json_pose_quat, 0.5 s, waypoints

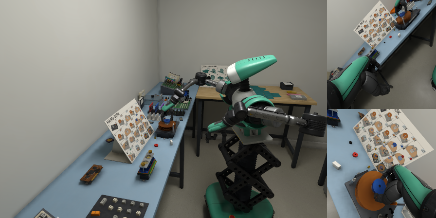R 556 -120 114, -1 0 -100, 97 25 -1, 30, tips 15 15 124, 15 77 125, 6 44 66, -10 41 59, -22 41 54. L 331 399 221, -1 0 -100, -86 50 1, 38, tips 15 -10 125, 15 -83 126, 6 -43 74, -10 -40 66, -22 -39 59. Base. Camera 591 1297 762, -1 -93 -37, -100 2 -2
{"right": {"position": [0.556, -0.120, 0.114], "rotation": [0.001, -0.614, -0.790, 0.003], "gripper": 0.030, "thumb": [0.015, 0.015, 0.124], "index": [0.015, 0.077, 0.125], "middle": [0.006, 0.044, 0.066], "ring": [-0.010, 0.041, 0.059], "little": [-0.022, 0.041, 0.054]}, "left": {"position": [0.331, 0.399, 0.221], "rotation": [0.003, 0.498, -0.867, -0.004], "gripper": 0.038, "thumb": [0.015, -0.010, 0.125], "index": [0.015, -0.083, 0.126], "middle": [0.006, -0.043, 0.074], "ring": [-0.010, -0.040, 0.066], "little": [-0.022, -0.039, 0.059]}, "base": [0.000, 0.000, 0.000]}

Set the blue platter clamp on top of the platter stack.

{"right": {"position": [0.555, -0.120, 0.103], "gripper": 0.015, "thumb": [0.016, 0.020, 0.123], "index": [0.016, 0.071, 0.125], "ring": [-0.010, 0.042, 0.059], "little": [-0.021, 0.040, 0.054]}, "left": {"gripper": 0.039, "index": [0.015, -0.084, 0.126], "middle": [0.006, -0.044, 0.074], "little": [-0.021, -0.039, 0.060]}}
